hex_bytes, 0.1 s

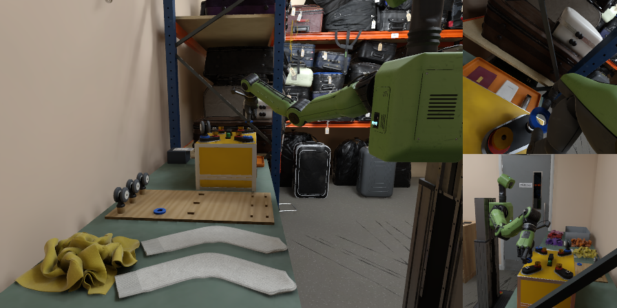R 88 142 1436, 0 100 0, 15 0 99, 20, tips 17 22 107, 17 71 107, 6 45 63, -10 44 55. Base. Camera 391, 0 20 98, 100 0 0

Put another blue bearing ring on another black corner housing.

7F67FF84C8017FE82BF3B800800800800800800800800800800800800800800800
